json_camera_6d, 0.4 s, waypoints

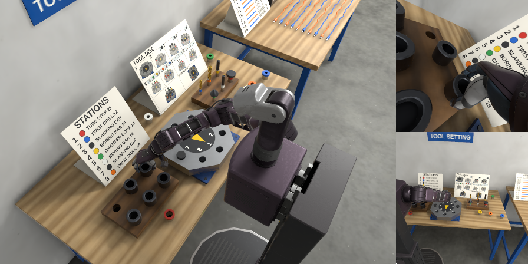R -218 153 1339, 0 61 79, -100 3 -3, 48, tips 12 9 105, 20 69 106, 5 69 106, -9 34 55, -18 32 50. Base. Camera 1997, 1 -61 -79
{"arm": {"position": [-0.218, 0.153, 1.339], "rotation": [0.038, 0.792, -0.610, -0.999, 0.027, -0.027], "gripper": 0.048, "thumb": [0.012, 0.009, 0.105], "index": [0.020, 0.069, 0.106], "middle": [0.005, 0.069, 0.106], "ring": [-0.009, 0.034, 0.055], "little": [-0.018, 0.032, 0.050]}, "base": [0.000, 0.000, 0.000]}

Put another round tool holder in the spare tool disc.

{"arm": {"position": [-0.217, 0.151, 1.337], "rotation": [0.025, 0.792, -0.610, -1.000, 0.017, -0.019], "gripper": 0.031, "thumb": [0.015, 0.044, 0.095], "index": [0.018, 0.053, 0.103], "middle": [0.005, 0.054, 0.101], "ring": [-0.009, 0.034, 0.052], "little": [-0.017, 0.033, 0.048]}, "base": [0.000, 0.000, 0.000]}
